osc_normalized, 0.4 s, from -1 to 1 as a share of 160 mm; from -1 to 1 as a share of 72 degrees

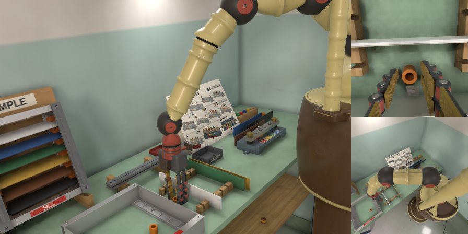R 240 606 851, 0 -1 -100, -93 -36 1, 40. Base. Camera -640 997 1483, 86 -40 -33, -44 -89 -7

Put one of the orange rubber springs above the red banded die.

[0.000, 0.004, -0.013, 0.000, 0.000, 0.000, 0.68, 0.000, 0.000, 0.000]
